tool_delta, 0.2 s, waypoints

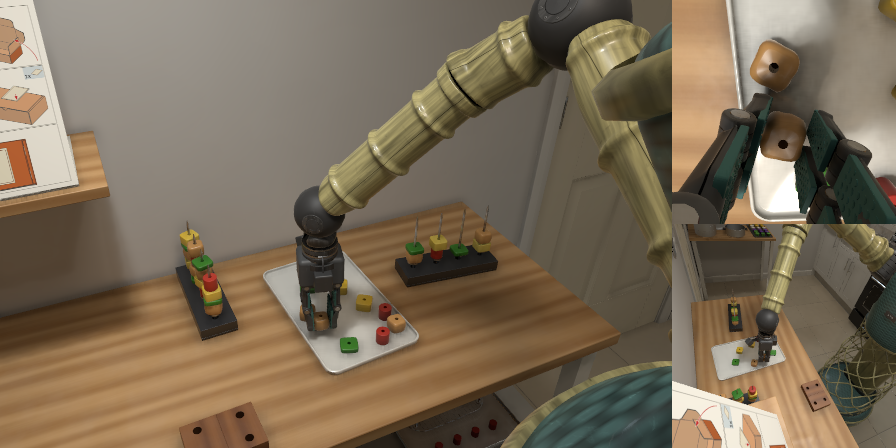R -23 762 840, 0 100 1, 99 0 16, 30. Base. Camera 814, 0 55 83, 100 -1 0

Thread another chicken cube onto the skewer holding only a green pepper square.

R511519459500500499499 B500500500
